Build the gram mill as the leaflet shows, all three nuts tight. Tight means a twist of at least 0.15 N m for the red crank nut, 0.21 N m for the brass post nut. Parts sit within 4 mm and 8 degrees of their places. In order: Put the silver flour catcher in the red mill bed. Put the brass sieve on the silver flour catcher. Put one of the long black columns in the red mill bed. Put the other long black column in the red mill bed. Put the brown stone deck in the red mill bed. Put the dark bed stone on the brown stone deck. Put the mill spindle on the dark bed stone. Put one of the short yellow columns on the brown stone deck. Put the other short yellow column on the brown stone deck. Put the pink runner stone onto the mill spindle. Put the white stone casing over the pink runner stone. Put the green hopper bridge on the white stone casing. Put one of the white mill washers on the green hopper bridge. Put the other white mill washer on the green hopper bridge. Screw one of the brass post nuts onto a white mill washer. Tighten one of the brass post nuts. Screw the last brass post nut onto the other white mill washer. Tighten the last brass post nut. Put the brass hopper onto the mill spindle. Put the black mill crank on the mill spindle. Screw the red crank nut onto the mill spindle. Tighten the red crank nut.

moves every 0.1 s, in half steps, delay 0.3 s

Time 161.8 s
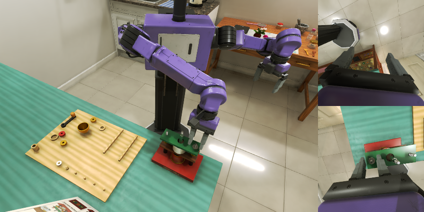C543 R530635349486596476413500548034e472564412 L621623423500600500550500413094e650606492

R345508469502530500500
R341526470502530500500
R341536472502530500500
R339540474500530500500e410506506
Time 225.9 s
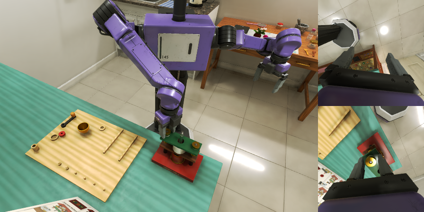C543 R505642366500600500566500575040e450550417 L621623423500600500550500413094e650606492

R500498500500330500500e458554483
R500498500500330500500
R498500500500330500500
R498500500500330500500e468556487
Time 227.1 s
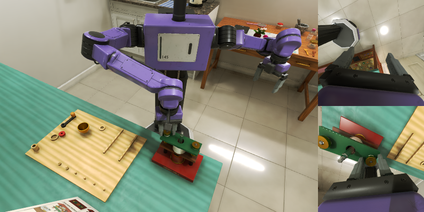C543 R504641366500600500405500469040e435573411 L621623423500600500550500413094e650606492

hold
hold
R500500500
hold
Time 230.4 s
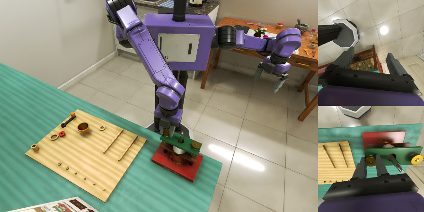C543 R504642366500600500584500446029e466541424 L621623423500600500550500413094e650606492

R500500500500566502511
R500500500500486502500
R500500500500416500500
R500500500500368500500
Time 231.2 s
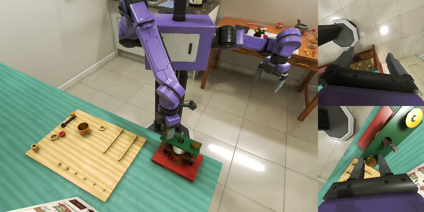C543 R505642366500600500555500416040e469540426 L621623423500600500550500413094e650606492

R500498500500330500500e431536472
R500500500500330500500
R500500500500330500500
R500500500500330500500
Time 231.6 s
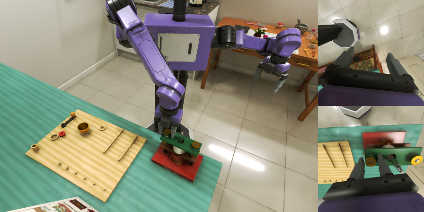C543 R505642366500600500599500487040e458544421 L621623423500600500550500413094e650606492

R500500500500330500500e443550475
R500500500500330500500
R500500500500330500500
R498500500500332500500e454554481
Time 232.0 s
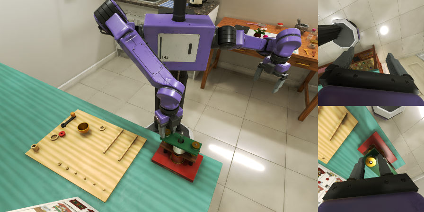C543 R505642366500600500581500559040e452549418 L621622423500600500550500413094e650606492

R500500500500332500500
R500500500500330500500
R500500500500330500500e466556485
R498500500500330500500
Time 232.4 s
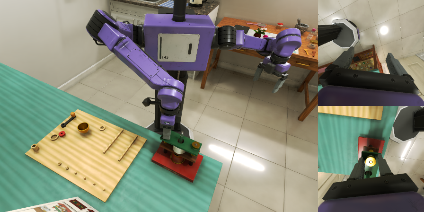C543 R505642366500600500496500600040e442558414 L621622423500600500550500413094e650606492

R498500500500330500500
R498500500500330500500e476554491
R498500500500330500500
R498500500500330500500
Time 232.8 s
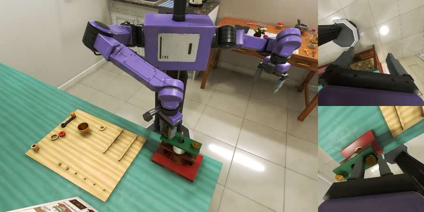C543 R505642366500600500421500562040e438566412 L621623423500600500550500413094e650606492

R498500500500330500500e480556494
R498500500500330498500
R500500500500338498500
R500500500500378500500
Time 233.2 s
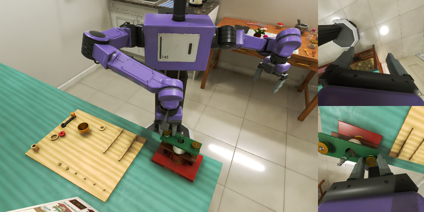C543 R504642366500600500402500480040e435574411 L621623423500600500550500413094e650606492

R500500500500426500500
R500500500
hold
hold
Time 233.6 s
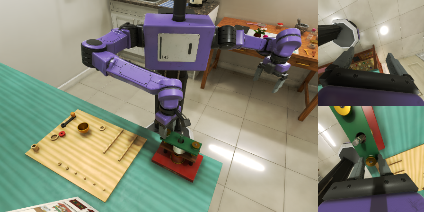C543 R504642366500600500444500417040e434580410 L621622423500600500550500413094e650606492

hold
hold
R500500500500548500460e502494500
R500500500500596500500
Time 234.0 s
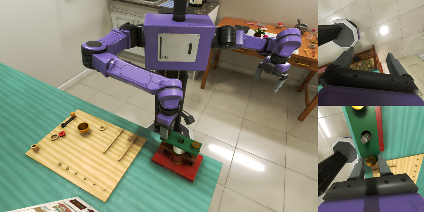C543 R504642366500600500452500412040e434580410 L621623423500600500550500413094e650606492

R500500500500640500500
R500500500500660500500e510452506
R500500500500666500500
R500500500500670500500e516452506
R500500500500670500500
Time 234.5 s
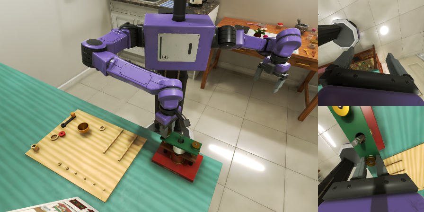C543 R504642366500600500419500442029e434576411 L621622423500600500550500413094e650606492

R500500500500670500500e522450508
R500500500500670500500
R500500500500670500500e528450509
R500500498500672500500
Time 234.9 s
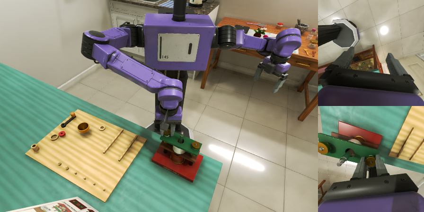C543 R505642366500600500403500523029e437568412 L621622423500600500550500413094e650606492

R500500498500672500500
R500500498500672500500e538448515
R500500498500670500500
R500500498500670500500
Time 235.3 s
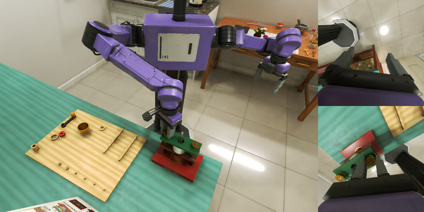C543 R505642366500600500455500589029e441560414 L621623423500600500550500413094e650606492

R500500498500670500500e546452519
R498500498500670500500
R498500500502670500500
R498500500500670500500
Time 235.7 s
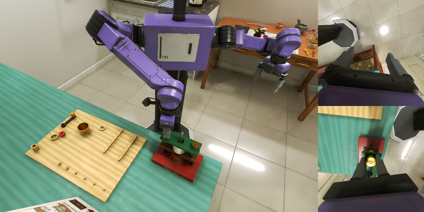C543 R505642366500600500540500592029e447552416 L621622423500600500550500413094e650606492

R498500500500670500500e561460527
R498500500500670502500
R498500500500670502500
R498500500500670502500
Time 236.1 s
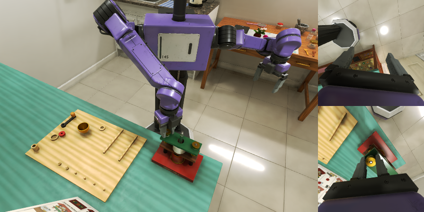C543 R505642366500600500592500539029e453547419 L621623423500600500550500413094e650606492

R498500500500672500500e569478528
R498500500500672500500
R498500500500662502500
R498500500500622502500
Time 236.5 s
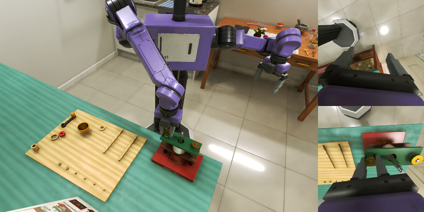C543 R504642366500600500589500455029e463542423 L621623423500600500550500413094e650606492

R498500500500566502511
R500500500500486500500
R500500500500416500500e462506483
R500500498500368500500
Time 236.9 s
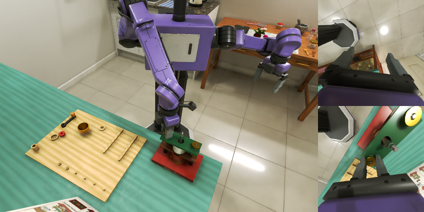C543 R504642366500600500522500402029e474540428 L621623423500600500550500413094e650606492

R500500498500342500500
R500500498498334500500
R500500498500330500500e429526470
R500500498500330500500
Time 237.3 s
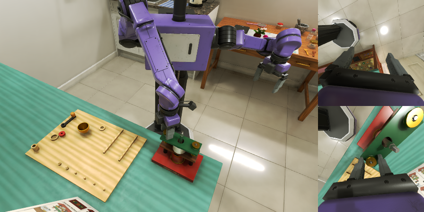C543 R504642366500600501554500416040e468541425 L621623423500600500550500413094e650606492

R500500498500330500500
R500498498500332500500e433540473
R500498500500332498500
R500498500500330500500
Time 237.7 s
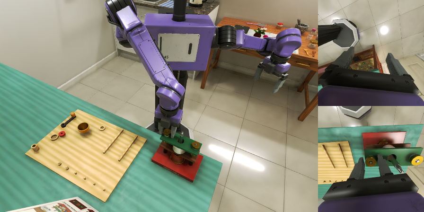C543 R505642366500600500599500487040e458545421 L621623423500600500550500413094e650606492

R500500500500330500500
R500500500500330500500e449552477
R500500500500330500500
R500500500500330500500
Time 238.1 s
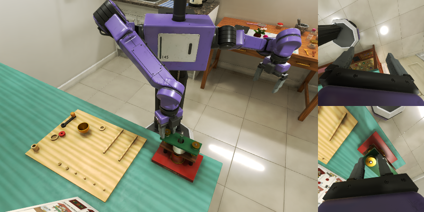C543 R505642366500600500574500567040e449551417 L621623423500600500550500413094e650606492

R500500500500330498500e460554483
R500500502500330500500
R500500502500330500500e466556487
R498500502500330500500
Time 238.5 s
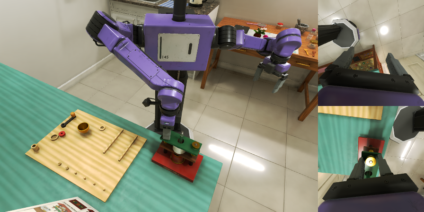C543 R505642366500600500496500600040e443559414 L621623423500600500550500413094e650606492

R498502500500330500500
R498500500500330500500e474556491
R498500500500330498500
R498500500500330498500
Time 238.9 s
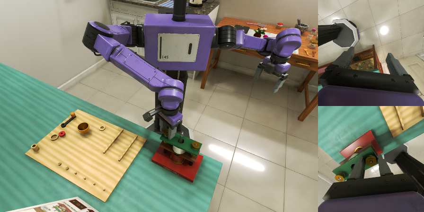C543 R505642366500600500428500570040e439565413 L621623423500600500550500413094e650606492

R498500500500330500500e482554494
R498502500500330500500
R500502500500338500500
R500500500500378500500
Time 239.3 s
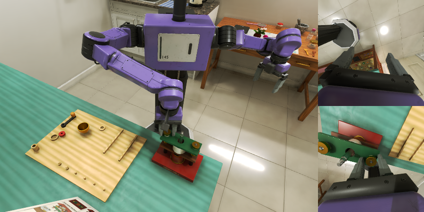C543 R504642366500600500402500479040e435574411 L621623423500600500550500413094e650606492

hold
hold
hold
hold
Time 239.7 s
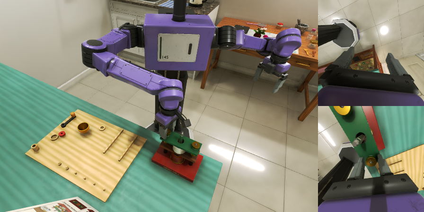C543 R504642366500600500440500420040e434579410 L621623423500600500550500413094e650606492

hold
R500500500500548500460e498494502
R500500500500596500500
R500500500500640500500
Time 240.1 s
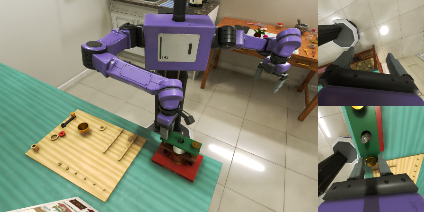C543 R504642366500600500452500412040e434580410 L621623423500600500550500413094e650606492

R500500500500660500500e510458504
R500500500500666500500
R502500500500670500500
R502500500500670500500e518448508
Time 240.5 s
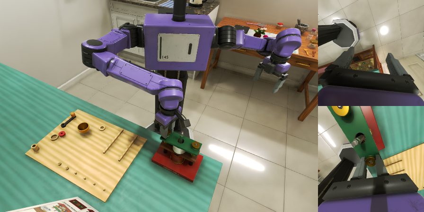C543 R504642366500600500419500442028e435576411 L621622423500600500550500413094e650606492

R502500500500670500500
R502500500500670500500e522450510
R502500500500670500500
R500500498500672500500
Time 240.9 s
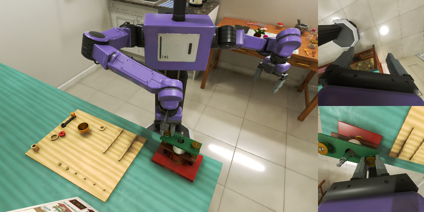C543 R504642366500600500403500524028e437569412 L621622423500600500550500413094e650606492

R500502498500672500500e532448513
R500502498500672500500
R500502498500670500500e538452515
R500502498500670500500
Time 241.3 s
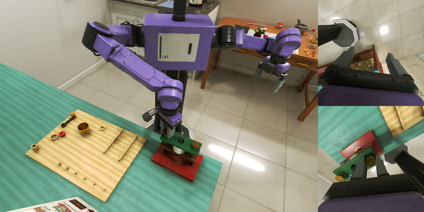C543 R505642366500600500455500589028e441560414 L621622423500600500550500413094e650606492

R500502498500670500500e546452519
R500502498500670500500
R500502498500670500500
R498502498500670500500e559458525
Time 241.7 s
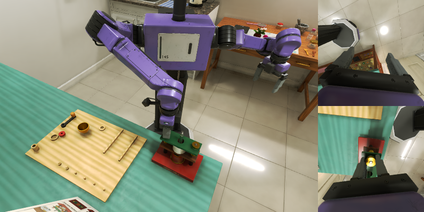C543 R505642366500600500529500596028e445555415 L621622423500600500550500413094e650606492

R498502498500670502500
R498502498502670502500
R498502500502670500500e565468527
R498502500500672500500
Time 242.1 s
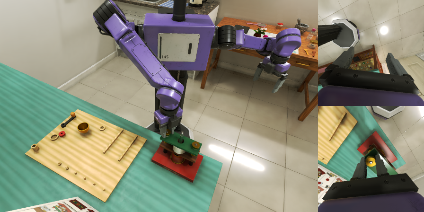C543 R505642366501600500596500529028e455546420 L621622423500600500550500413094e650606492

R498502500500670502500
R498502500500670502500e569480528
R498500500500662502500
R498500500500622502500
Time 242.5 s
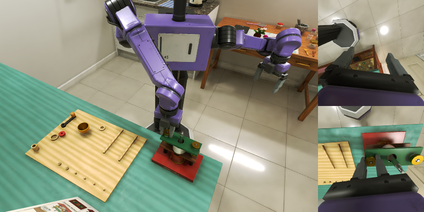C543 R504642366501600500589500455028e462543423 L621622423500600500550500413094e650606492

R498500500500568502512
R498500500500488502500
R498500500500422500500
R500500500500374500500
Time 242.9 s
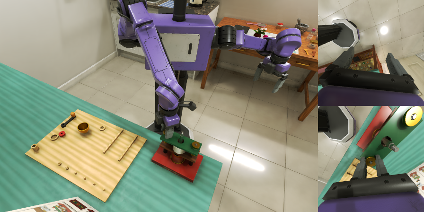C543 R504642366501600500522500402028e473540427 L621623423500600500550500413094e650606492

R500500498500350500500e435518471
R500500498500342500500
R500500498500338500500
R500500498500338500500
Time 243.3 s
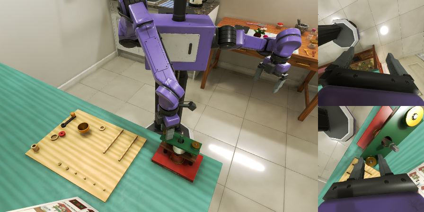C543 R504642366500600500553500415040e468541425 L621623423500600500550500413094e650606492

R500500498500338500500e435534471
R502500498500338500500
R500500500500338500500
R500500500500338500500e441544475
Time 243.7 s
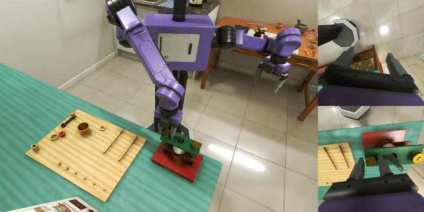C543 R504643366500600500596500471040e461543422 L621623423500600500550500413094e650606492

R500500500500338500500
R500500500500338500500
R500500500500338500500e454550481
R500500500500340498500
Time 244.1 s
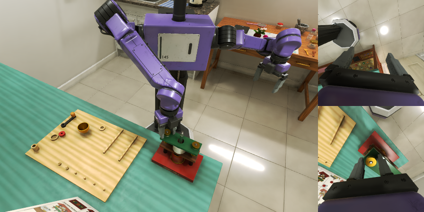C543 R505643366500600500580500560040e450551417 L621623423500600500550500413094e650606492

R500500500500338498500
R500500500500338500500e464552485
R500500500500338500500
R500500500498338500500
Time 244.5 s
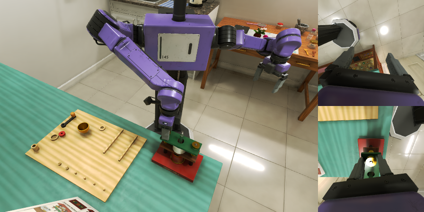C543 R505643366500600500510500599040e443558414 L621623423500600500550500413094e650606492

R500500500498338500500e472552489
R498500500500338500500
R498500502500338500500
R498500500500338500500e480552492
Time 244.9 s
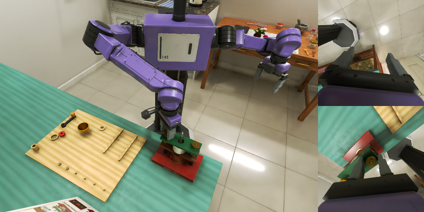C543 R505642366500600500434500575040e439565412 L621623423500600500550500413094e650606492

R498500500500338500500
R500500500500338500500
R498500500500346500500e488548494
R500500500500384500500
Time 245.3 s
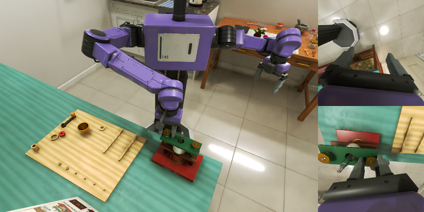C543 R505642366500600500400500502040e436573411 L621623423500600500550500413094e650606492

hold
hold
hold
hold
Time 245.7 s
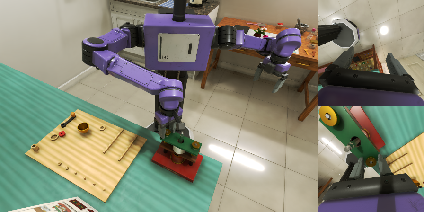C543 R504642366500600500425500434040e434579410 L621623423500600500550500413094e650606492

hold
R500500500500546498460
R500500500500594498500e502474504
R500500500500636500500
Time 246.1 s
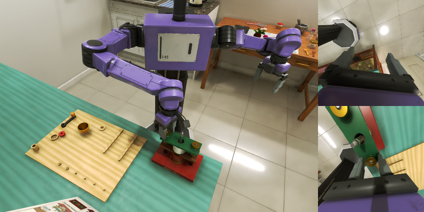C543 R505642366500600500430500428040e434579410 L621623423500600500550500413094e650606492

R500500500500656500500e512456506
R500500500502662500500
R500500500500664500500e516452508
R500500500500666500500
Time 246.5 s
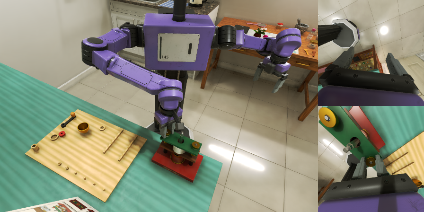C543 R504642366500600500407500464028e435574411 L621623423500600500550500413094e650606492

R500500500500666500500e520452510
R500500500500666500500
R500500500500666500500
R500500500500666500500e530448513
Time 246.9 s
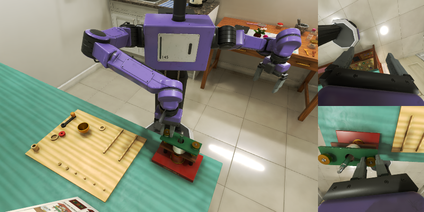C543 R504643366500600500411500545028e438567412 L621622423500600500550500413094e650606492

R500500498500666500500
R500500498500666500500
R500500498500666500500e540452515
R500500498500666500500
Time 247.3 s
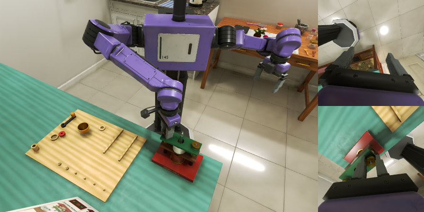C543 R504643366500600500475500597028e442559414 L621622423500600500550500413094e650606492

R500500498500662500500
R500500498500642500500
R500500498500618500500e536470515
R500500498500596500500
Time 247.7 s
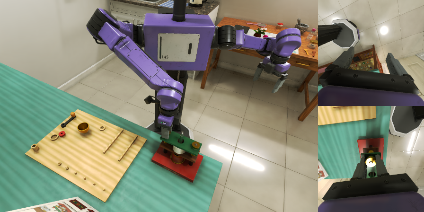C543 R504643366500600500556500583028e448552417 L621622423500600500550500413094e650606492

R498500498500586500500
R498500498500580500500
R498500498500578500500
R498500498500578500500
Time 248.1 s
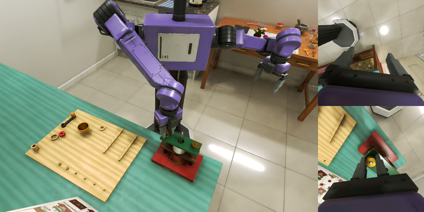C543 R504643366500600500594500535028e453547419 L621622423500600500550500413094e650606492

R498500498500578500500
R498500498500578500500e528486511
R498500498500576500500
R498500498500564500500
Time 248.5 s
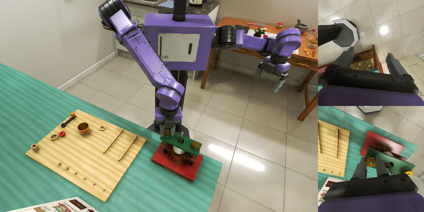C543 R504643366500600500600500496028e458545421 L621623423500600500550500413094e650606492

R498500498500550500500
R498500500500538500500
R500500500500494500500
hold
